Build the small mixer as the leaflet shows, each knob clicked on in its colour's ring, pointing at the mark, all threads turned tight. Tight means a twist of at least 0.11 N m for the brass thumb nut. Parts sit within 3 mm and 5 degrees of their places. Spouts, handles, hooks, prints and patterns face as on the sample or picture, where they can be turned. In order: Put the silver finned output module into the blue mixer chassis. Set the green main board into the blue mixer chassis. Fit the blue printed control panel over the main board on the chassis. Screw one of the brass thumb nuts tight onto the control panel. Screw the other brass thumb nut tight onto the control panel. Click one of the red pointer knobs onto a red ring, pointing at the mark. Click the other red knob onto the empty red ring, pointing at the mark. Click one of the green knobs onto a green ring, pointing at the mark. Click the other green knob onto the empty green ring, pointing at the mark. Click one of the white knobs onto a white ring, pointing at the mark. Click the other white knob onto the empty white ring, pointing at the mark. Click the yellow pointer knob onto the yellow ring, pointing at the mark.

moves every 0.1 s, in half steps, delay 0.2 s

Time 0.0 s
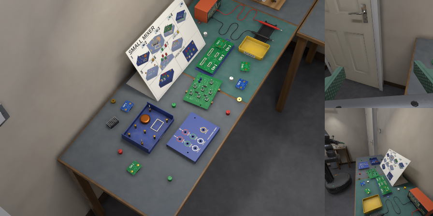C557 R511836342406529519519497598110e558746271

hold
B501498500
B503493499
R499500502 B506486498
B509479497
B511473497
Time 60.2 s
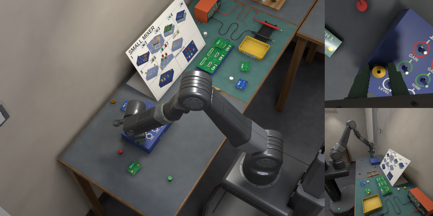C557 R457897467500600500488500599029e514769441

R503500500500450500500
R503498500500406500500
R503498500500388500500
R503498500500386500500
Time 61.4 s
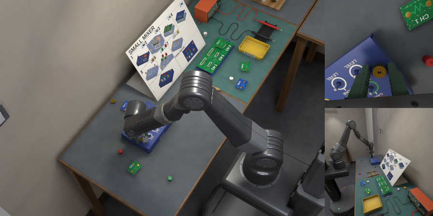C557 R458897467499600501415500447029e514769441

R503498500500384500500
R502498499500384500500
R502498499500384500500
R503500500502384499500
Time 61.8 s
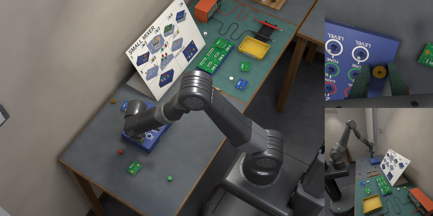C557 R458897467499600500487500401029e514769441

R503500500502384499500
R503498500500384500500
R503498500500384500500
R503498500500384500500
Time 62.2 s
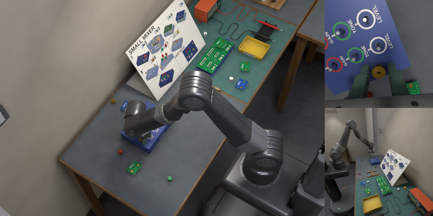C557 R458897467500600501568501427029e514769441

R502498499500384500500
R500498500500384500500
R501498502500384500500
R503498500500384500500
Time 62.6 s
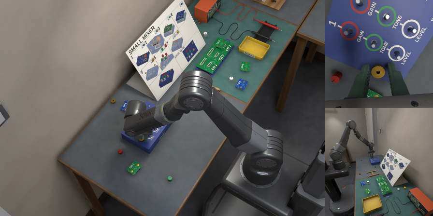C557 R458897467499600500600501506029e514769441

R503498500500384500500
R502498499500392500484
R502500499500434500500
R503500500500478500500
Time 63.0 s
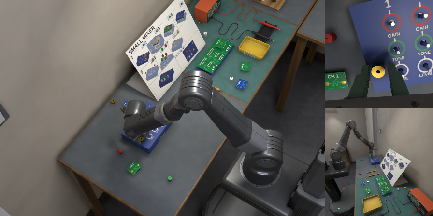C557 R458897467500600500559500580029e514769441

R503498500500496500500
hold
hold
hold
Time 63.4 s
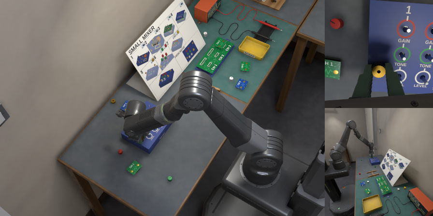C557 R458897467500600500542500591020e514769441

hold
R503498500500550500504
R503498500500598500500
R503498500500614500500
R503498500500616500500
R503498500501616502500
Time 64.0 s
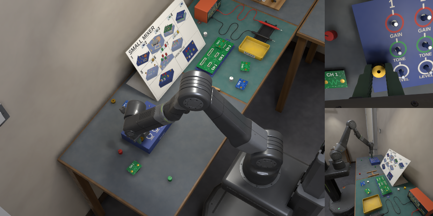C557 R458897467500600500572500570020e514769441

R504498502501616502500
R504498502500616500500
R504498502500616500500
R504498502500616500500
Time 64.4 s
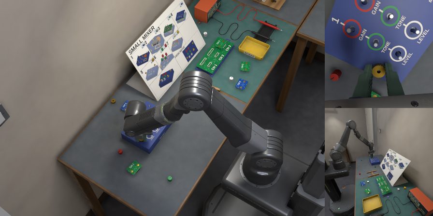C557 R457897467499600501599501489020e514769441

R503498500500616500500
R503498500500616500500
R503498500500616500504
R503498500500618500500
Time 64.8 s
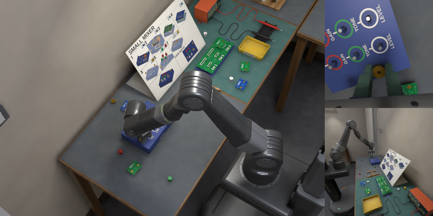C557 R458897467500600501555501416019e514769441

R503498500500618500500
R503498500501616502500
R503498500501616502500
R503498500500616500500
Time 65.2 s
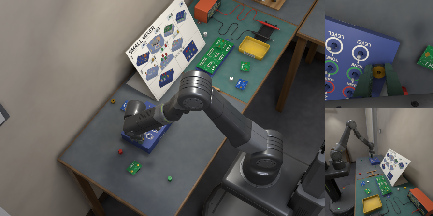C557 R458897467500600500470500405019e514770441

R503498500500616500500
R503498500500616500500
R504498502501616502500
R504498502501616502500
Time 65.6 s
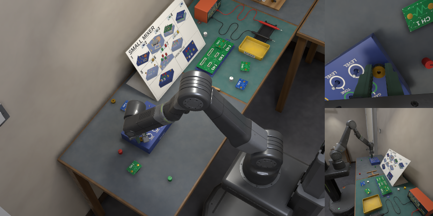C557 R458897467500600500407500462019e514770441

R504498502500616500500
R504498502500616500500
R504498502500616500500
R504498502500616500500
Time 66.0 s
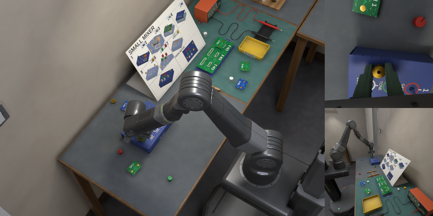C557 R457897467500600500412500547019e514770441

R504498502501608502500
R504498502501568502500
R504498502500524500500
hold
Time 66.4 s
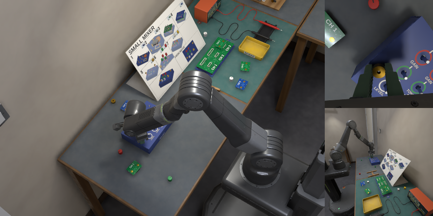C557 R457897467500600500478500598019e514770441

hold
R503498500500500500500
hold
hold
hold
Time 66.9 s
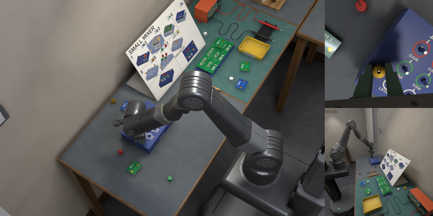C557 R457897467499600500490500599019e514770441

R503498500500500500500
hold
hold
hold
R503498500500500500510
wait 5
R503498500500488500500
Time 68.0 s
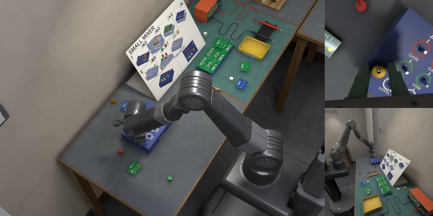C557 R458897467499600500490500599029e514770441

R503498500500444500500
R504498499500404500500
R504498499500388500500
R503498500500384500500
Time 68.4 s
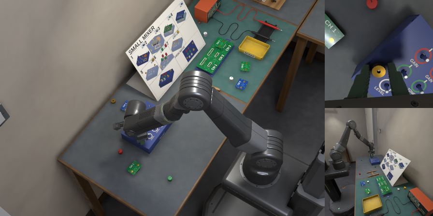C557 R458897467500600500462500592029e514769441

R501500502500384500500
R503500500500384500500
R502498499500384500500
R502498499500384500500
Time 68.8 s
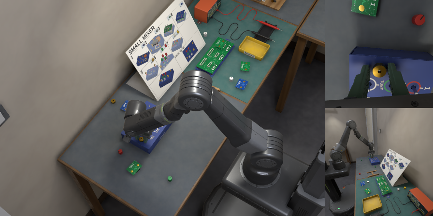C557 R458897467499600500405499530029e514769441

R503498500500384500500
R503498500500384500500
R501498502500384500500
R500498500500384500500
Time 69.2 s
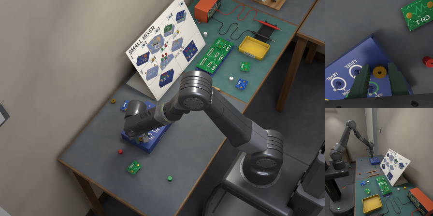C557 R458897467499600500416500446029e514769441

R503498500500384500500
R503498500500384500500
R503500500500384500500
R502500499502384499500
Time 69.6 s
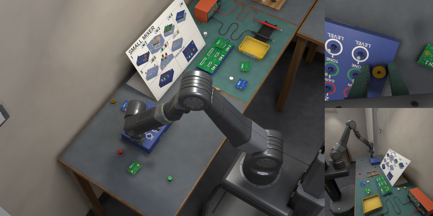C557 R458897467499600500489500401029e514769441

R502498499502384499500
R503498500500384500500
R503498500500384500500
R503498500500384500500
